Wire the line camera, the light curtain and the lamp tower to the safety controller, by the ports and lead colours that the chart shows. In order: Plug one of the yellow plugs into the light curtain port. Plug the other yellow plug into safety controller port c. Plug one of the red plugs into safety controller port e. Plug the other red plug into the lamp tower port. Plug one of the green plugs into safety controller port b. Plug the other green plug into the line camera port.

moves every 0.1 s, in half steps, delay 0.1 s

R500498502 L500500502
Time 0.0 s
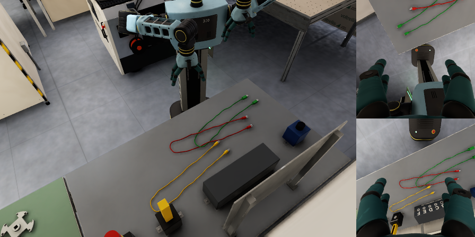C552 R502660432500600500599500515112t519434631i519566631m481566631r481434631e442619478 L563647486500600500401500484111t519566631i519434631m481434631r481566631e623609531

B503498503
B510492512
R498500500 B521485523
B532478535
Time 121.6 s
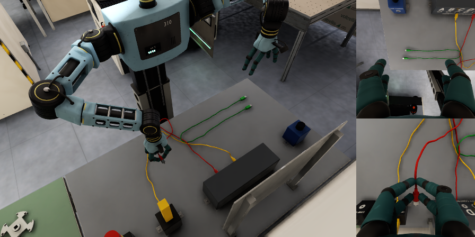C552 R466697358500600500585500553000t518493631i519508631m481512631r481489631e398612362 L573648432500600500415500447111t519566631i519434631m481434631r481566631e584600510

B500430500
B500431500
B500434500
B500438500
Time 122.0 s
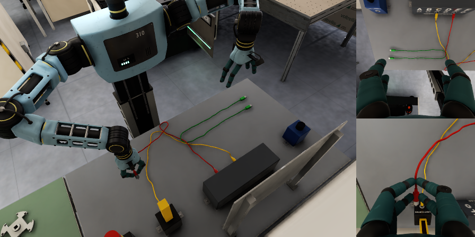C552 R442697342500600500585500553000t518493631i519508631m481512631r481489631e374612347 L549648417500600500415500447111t519566631i519434631m481434631r481566631e559600495

B500443500
B500448500
B500455500
B500463500
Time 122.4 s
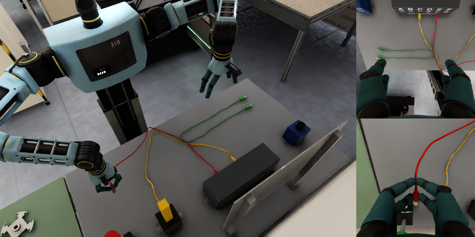C552 R420697329500600500585500553000t518493631i519508631m481512631r481489631e350612331 L527648403500600500415500447111t519566631i519434631m481434631r481566631e535600479

B500471500
B500480500
B500488500
hold
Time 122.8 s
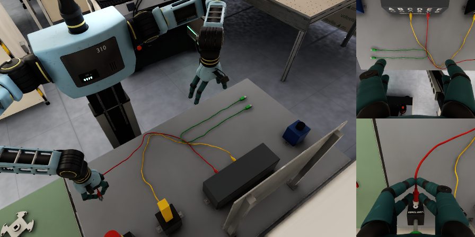C552 R412697324500600500585500553000t518493631i519508631m481512631r481489631e342612326 L520648398500600500415500447111t519566631i519434631m481434631r481566631e528601475

hold
hold
hold
hold
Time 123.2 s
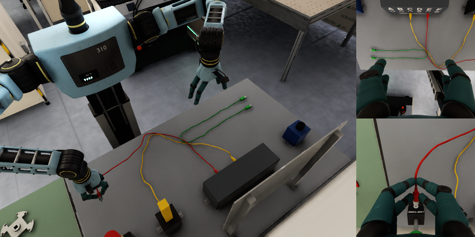C552 R413697324500600500585500553000t518493631i519508631m481512631r481489631e342612326 L520648399500600500415500447111t519566631i519434631m481434631r481566631e527600474

hold
R504518490
R515540476
R529574455
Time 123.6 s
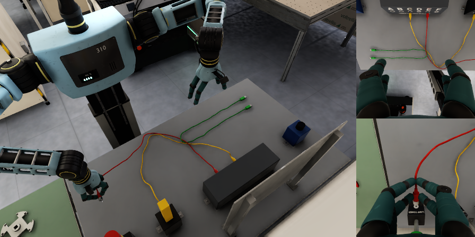C552 R413698323500600500585500553000t518493631i519508631m481512631r481489631e342612326 L520648399500600500415500447111t519566631i519434631m481434631r481566631e527600474

R539600437
R546620425
R548624419
R548602421498498498500
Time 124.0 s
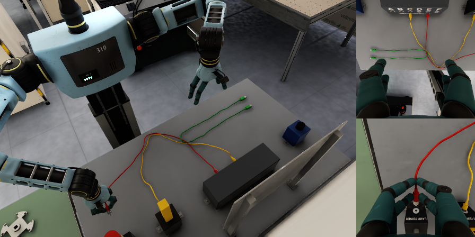C552 R420716312499600501585500553000t518493631i519508631m481512631r481489631e356621324 L520648398500600500415500447111t519566631i519434631m481434631r481566631e527600474

R542570431
R531538451
hold
R506504490498500498500
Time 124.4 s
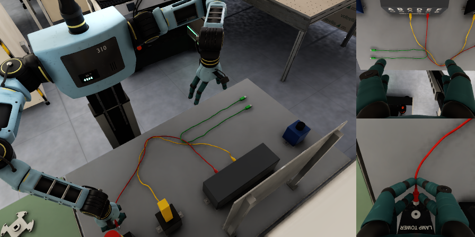C552 R426725303500600501584500554000t518493631i519508631m481512631r481489631e365628325 L520648399500600500415500447111t519566631i519434631m481434631r481566631e527600475

hold
R498500500
hold
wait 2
R500498494
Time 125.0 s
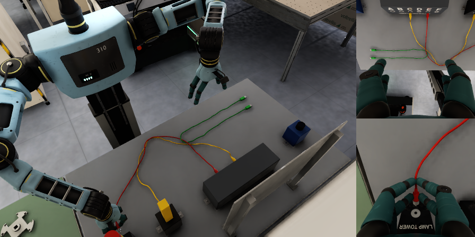C552 R426725303500600500585500553000t518493631i519508631m481512631r481489631e365628325 L520648399500600500415500447111t519566631i519434631m481434631r481566631e527600475

R502498488
R506498484
R508498482
R510498482
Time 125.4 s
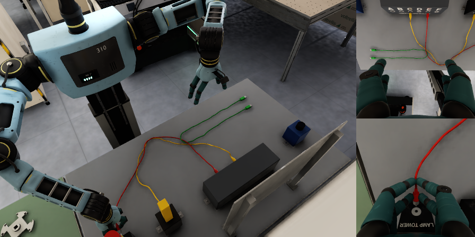C552 R427725301500600500585500553000t518493631i519508631m481512631r481489631e367629325 L520648399500600500415500447111t519566631i519434631m481434631r481566631e527600475

R512498482
R512498482
R512498482
R510498482
